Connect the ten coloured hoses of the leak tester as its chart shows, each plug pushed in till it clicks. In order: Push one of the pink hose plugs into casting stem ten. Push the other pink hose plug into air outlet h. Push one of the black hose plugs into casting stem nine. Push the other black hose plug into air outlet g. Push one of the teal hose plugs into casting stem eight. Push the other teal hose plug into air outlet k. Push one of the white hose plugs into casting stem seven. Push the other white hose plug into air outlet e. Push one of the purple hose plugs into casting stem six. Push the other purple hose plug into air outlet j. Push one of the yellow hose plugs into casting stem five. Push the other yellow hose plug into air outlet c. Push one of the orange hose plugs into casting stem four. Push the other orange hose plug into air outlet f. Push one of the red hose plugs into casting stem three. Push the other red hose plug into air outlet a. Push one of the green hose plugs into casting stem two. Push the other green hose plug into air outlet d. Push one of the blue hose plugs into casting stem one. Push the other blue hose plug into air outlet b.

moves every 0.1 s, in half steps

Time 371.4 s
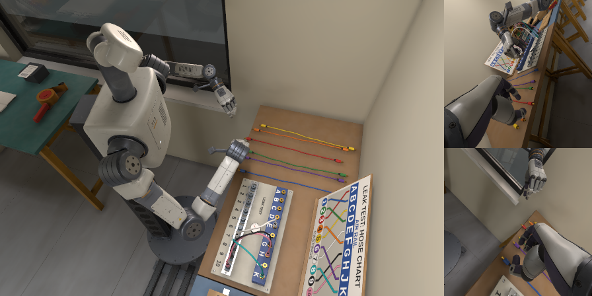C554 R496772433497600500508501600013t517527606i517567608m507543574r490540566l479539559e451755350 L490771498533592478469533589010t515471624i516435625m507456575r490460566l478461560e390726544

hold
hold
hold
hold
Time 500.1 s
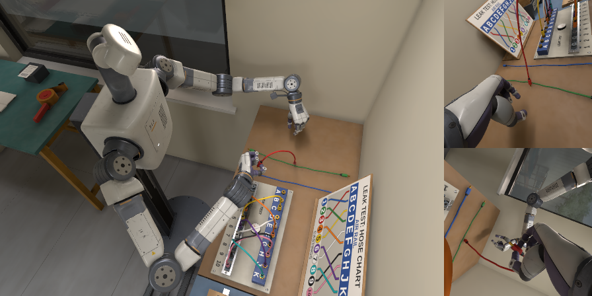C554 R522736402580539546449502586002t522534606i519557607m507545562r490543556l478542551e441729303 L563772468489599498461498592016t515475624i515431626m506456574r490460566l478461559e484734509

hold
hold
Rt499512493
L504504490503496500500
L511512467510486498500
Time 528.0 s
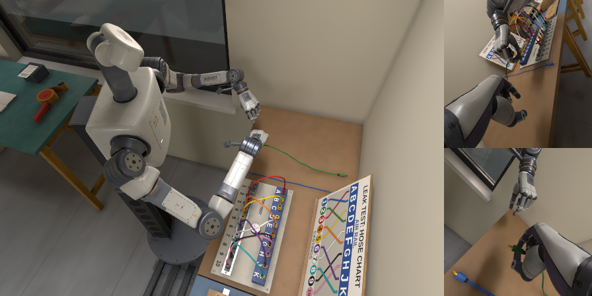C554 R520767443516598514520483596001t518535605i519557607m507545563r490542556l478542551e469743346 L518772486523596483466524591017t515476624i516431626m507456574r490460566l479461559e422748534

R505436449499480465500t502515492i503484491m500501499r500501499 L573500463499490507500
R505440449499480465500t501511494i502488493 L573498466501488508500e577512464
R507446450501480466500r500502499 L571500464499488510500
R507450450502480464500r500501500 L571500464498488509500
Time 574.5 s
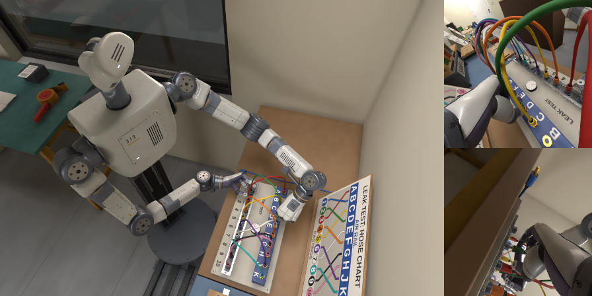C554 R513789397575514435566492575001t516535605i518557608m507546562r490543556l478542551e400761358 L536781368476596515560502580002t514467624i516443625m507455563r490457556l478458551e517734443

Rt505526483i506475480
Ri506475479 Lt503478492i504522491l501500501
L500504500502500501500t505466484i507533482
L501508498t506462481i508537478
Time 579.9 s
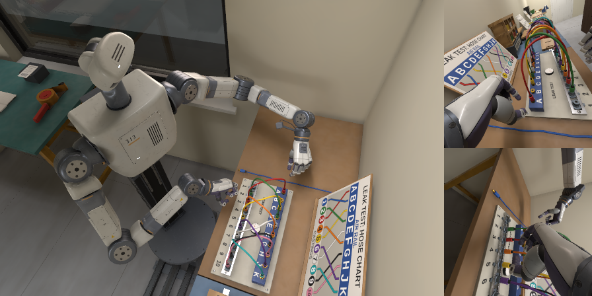C554 R490777384544583464569494572014t517527607i517567608m506543574r490540566l479539559e392754330 L553767410474595482489516598010t515471625i515435626m506457574r490460566l478461560e504728499

R479486463528500535500 L417510549485536468500
R479486463526500534500 L418510545485536466500
R481488464526500531500 L418510542485536466500
R482488466525498530500 L422510540485534468500
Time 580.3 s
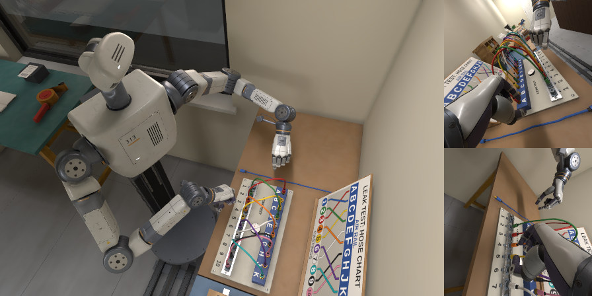C554 R485774377521596482570498571014t517527607i517567608m506543574r490540566l479539559e394748322 L536769420495597475521525594010t515471625i515435626m506457574r490460566l478461560e489729512

R484490470523498528500 L427508537485532471500
R487490472520498526500 L436508534488530474500
R489492477518500522500 L442508529489526477500
R490494478514500518500 L451508526490522481500
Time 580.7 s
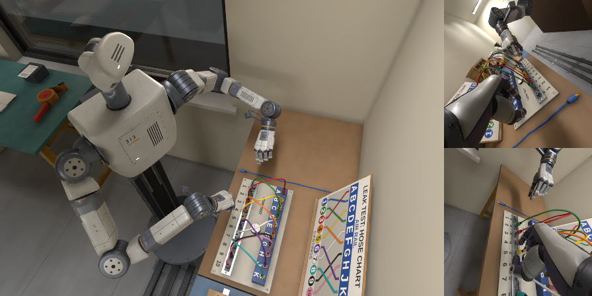C554 R481773372504600497569499572014t517527607i517567608m506543574r490540566l479539559e394744318 L523770427508594466544527586010t515471625i515435626m506457574r490460566l478461560e474731517

R490496484511500515500 L460506521492518485500
R494498489508500509500 L477502511
L492502503500504497500
L500502500
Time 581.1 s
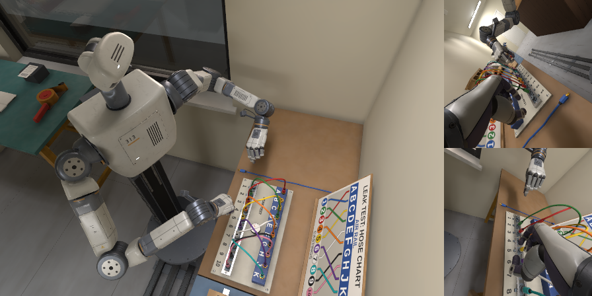C554 R480772370498600502569500572014t517527607i517567608m506543574r490540566l479539559e394743316 L518771429512592462553526581010t515471625i515435626m506457574r490460566l478461560e468732519

hold
L500500500500500500500
B500500504
B500500515
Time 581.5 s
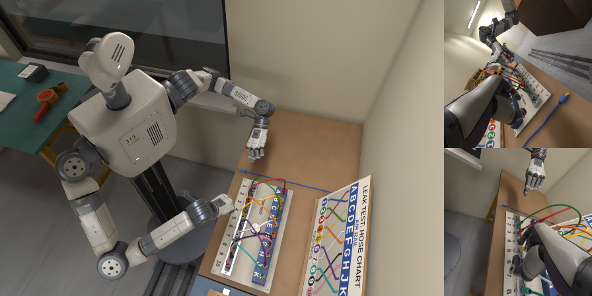C554 R480772370498600502569500572014t517527607i517567608m506543574r490540566l479539559e394743316 L518771430512592463553526581010t515471625i515435626m506457574r490460566l478461560e468732519

B500500530
B500500546
B500500559
L500500503 B500500569
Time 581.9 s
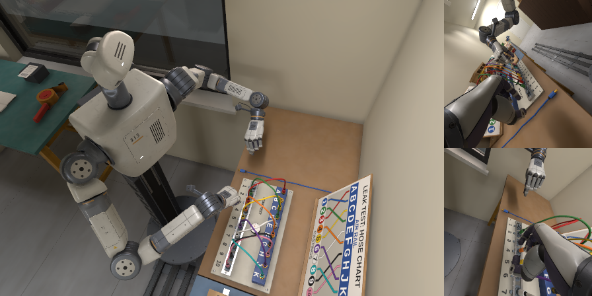C554 R485772378497600502562500578014t517527607i517567608m506543574r490540566l479539559e407743317 L517771441515592464545526585010t515471625i515435626m506457574r490460566l478461560e456732526

B500500574
B500500575
B500500572
B500500565
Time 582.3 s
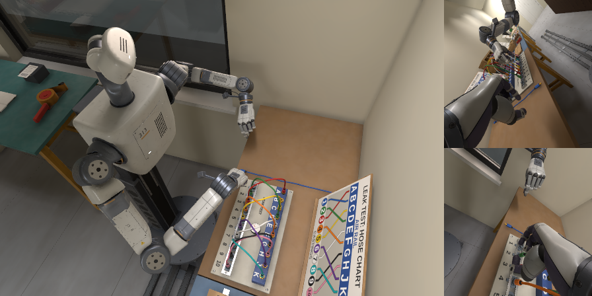C554 R493772399497600501542500591014t517527607i517567608m506543574r490540566l479539559e429743321 L509771468523592468524526594010t515471625i515435626m506457574r490460566l478461560e433732536

B500500555
B500500542
B500500525
R501500498500500500500
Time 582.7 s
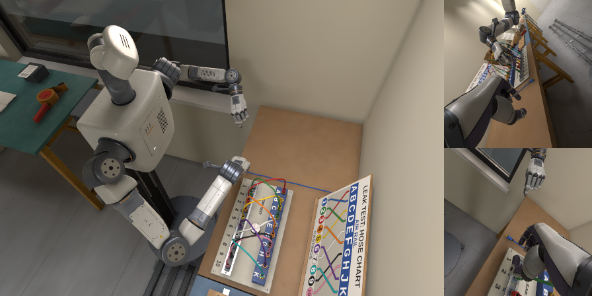C554 R495772412497600501530500595014t517527607i517567608m506543574r490540566l479539559e442743326 L503771482527592471512526596010t515471625i515435626m506457574r490460566l478461560e419732540

hold
hold
hold
R499500502
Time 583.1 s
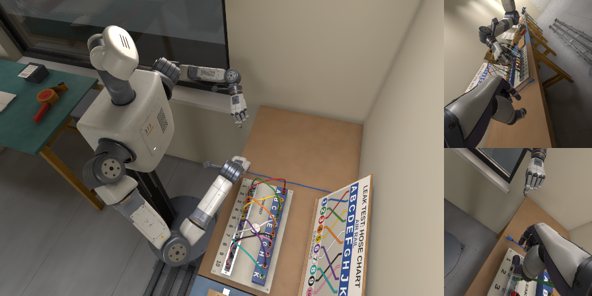C554 R495772411497600501530500595014t517527607i517567608m506543574r490540566l479539559e442743326 L503771482527592472512526596010t515471625i515435626m506457574r490460566l478461560e419732540

hold
hold
hold
R515516519503502508500
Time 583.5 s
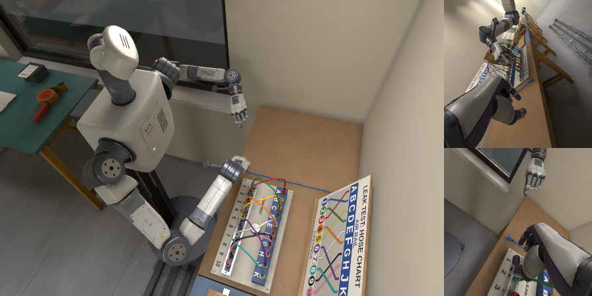C554 R495772411497600501530500595014t517527607i517567608m506543574r490540566l479539559e442743326 L503771482527592472512526596010t515471625i515435626m506457574r490460566l478461560e419732540

R532534539505506515500
R549548556507508522500
R553552560509508524500
R549548556510506522500
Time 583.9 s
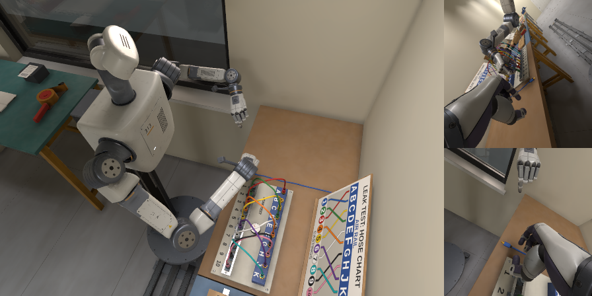C554 R504781422481598507535500594014t517527607i517567608m506543574r490540566l479539559e449745337 L503771482527592472511526596010t515471625i515435626m506457574r490460566l478461560e419732540

R540542548508506518500
R532532539505506515500
R526526531505506512500
R517516520
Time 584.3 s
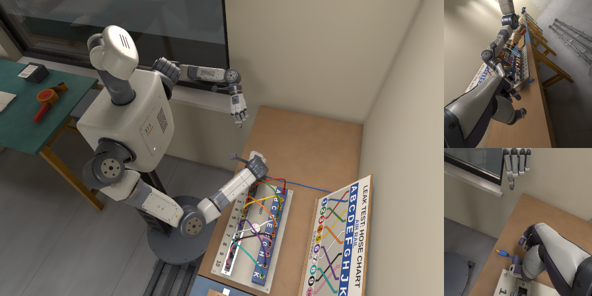C554 R510788430471595511538500593014t517527607i517567608m506543574r490540566l479539559e454744349 L503771482527592472511526596010t515471625i515435626m506457574r490460566l478461560e419732540

hold
hold
R498500499500500500500
hold
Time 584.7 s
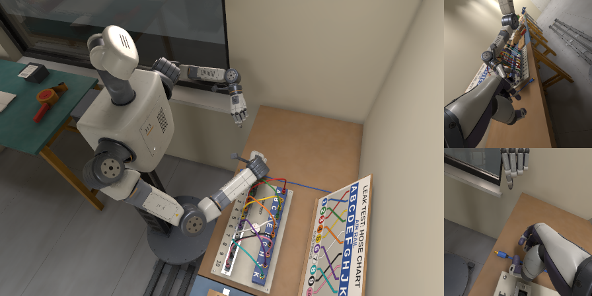C554 R510788431471595512538500592014t517527607i517567608m506543574r490540566l479539559e454744350 L503771482527592472512526596010t515471625i515435626m506457574r490460566l478461560e419732540

hold
R486520504t500501500i500499500
R469540508
R460552510
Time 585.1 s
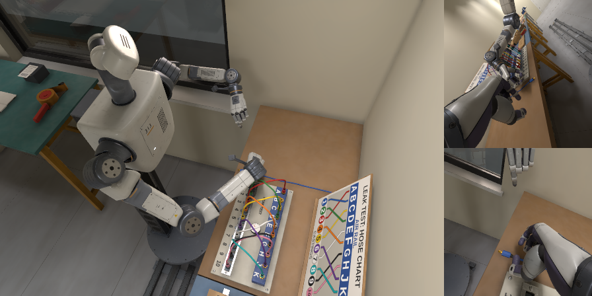C554 R506793431471595512538500592013t517527607i517567608m506543574r490540566l479539559e452746350 L503771482527592472511526596010t515471625i515435626m506457574r490460566l478461560e419732540

R468548509
R481546507
R493542502
R499532502
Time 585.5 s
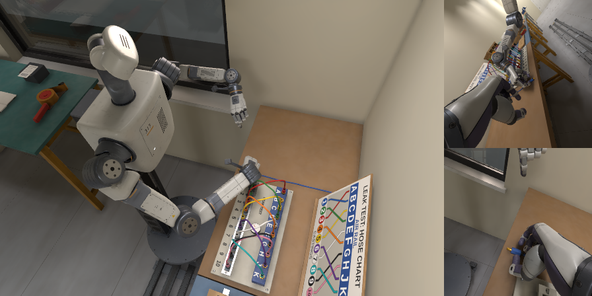C554 R503801432471595512538500592013t517527607i517567608m506543574r490540566l479539559e448750351 L503771482527592472511526596010t515471625i515435626m506457574r490460566l478461560e419732540

R498524499
R500516500
R500512500
R500506500
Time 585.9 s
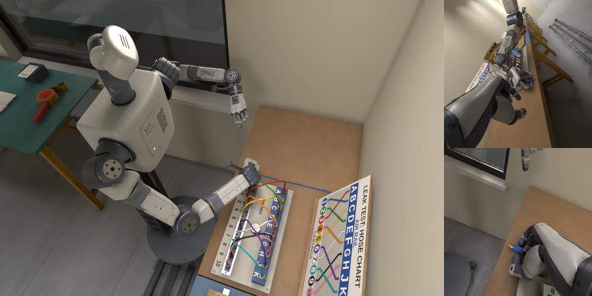C554 R503804433471595512538500592013t517527607i517567608m506543574r490540566l479539559e447750352 L503771482527592472511526596010t515471625i515435626m506457574r490460566l478461560e419732540

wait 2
R500500500
hold
Rt500504500i500495500 Lt501504500i500496500
hold
Ri501495500 Lt500503500
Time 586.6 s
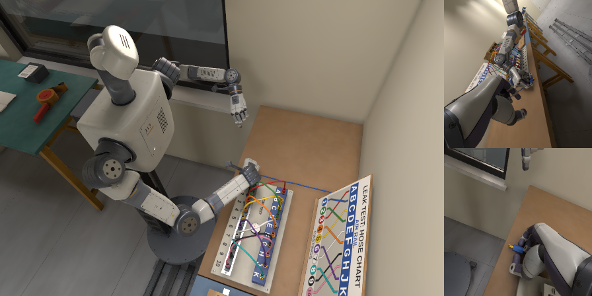C554 R503805432471595512538500592008t517530607i518563608m506543574r490540566l479539559e447750352 L503771482527592472511526596014t515474625i515433626m506456574r490460566l478461560e419732540

Rt501502500i501495500
Rt501502500i501495500
Rt500498500i500495500
Rt500499500i500499500
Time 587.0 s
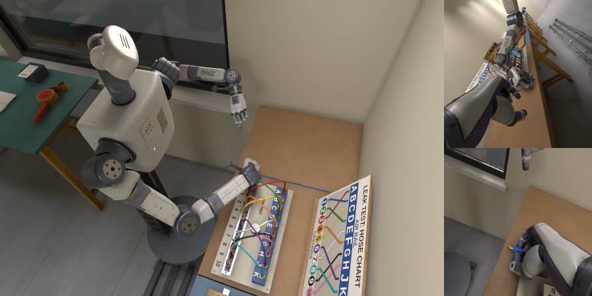C554 R503805432471595512538500592005t518532607i519559608m506543574r490540566l479539559e447750352 L503771482527592472511526596016t515475625i515432626m506456574r490460566l478461560e419732540

Rt501510495i502491495m500500499r500500499l500501499
Rt503521488i504483487m500500497r500500497l500500498
Rt503526483i505477481l501500497
R500486500i505478483m500500497r500500497l501500497 L507500498
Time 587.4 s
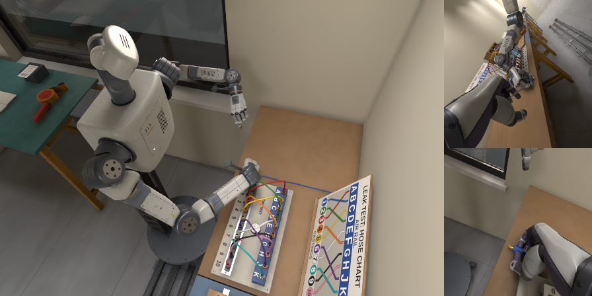C554 R503805432471595512538500592001t518534605i519557607m506543572r490540564l479539557e447750352 L503771482527592472511526596016t515475625i515432626m506456574r490460566l478461560e419732540

R500462500t503526484i505476483m500500497r500500497 L520500496500498503500
R504434501501498493500m500500497l501500498 L535500494499496507500
R507414504500494482500i506476481m500500497r500500497l500500498 L546500490498494509500
R508406507498492472500t503525482m500500497l500500498 L557500486498492509500
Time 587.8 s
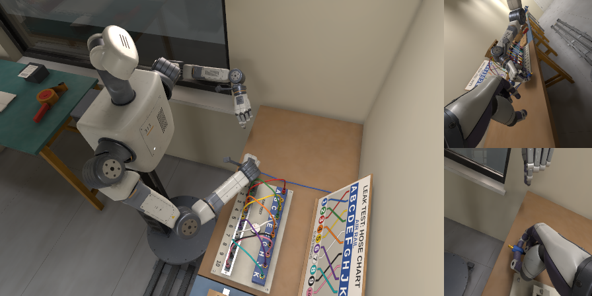C554 R503796433474596512537499593000t518535606i519557608m506543568r490540561l479539555e448749349 L507771481525593472509527596016t515475625i515432626m506456574r490460566l478461560e425732540

R509406508496490465500 L564500485499490510500
R511410509498490460500m500500497r500501497l500501498 L570500484498490511500
R511412509498488460500 L573500484498490511500
R511414509496488459500 L574500485497490513500
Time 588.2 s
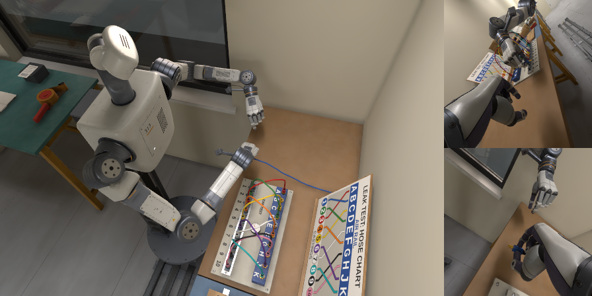C554 R506776434501600509529491595000t518535606i518557608m506543565r490541557l479540552e451746344 L521771477519594471500529596016t515475625i515432626m506456574r490460566l478461560e439734539

R511416509496488459500i506475480m500501498r500501499l500501499 L574500483498490511500
R511422509499488459500 L571500483498490511500
R512428508498488460500 L571500480498490511500
R512434508498490460500t503524483m500501500r499501499l500501499 L571500480498490511500
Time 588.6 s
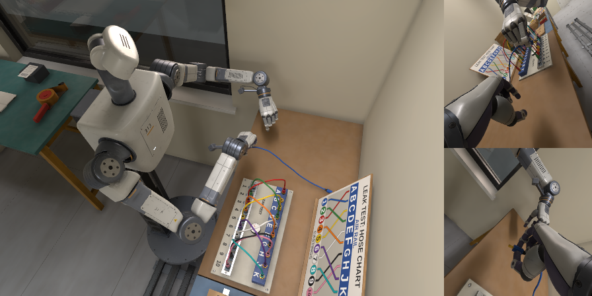C554 R510760436528596508518487597000t518535606i519557607m506544563r490542557l478541551e454742342 L536771474512595471491530595016t515475625i515432626m506456574r490460566l478461560e454735535

R513440509496490459500 L571500474498490511500
R513446509497488458500 L569500470498490511500
R512452508497488458500 L567500466498490511500
R510458506499488459500 L566500465498490511500
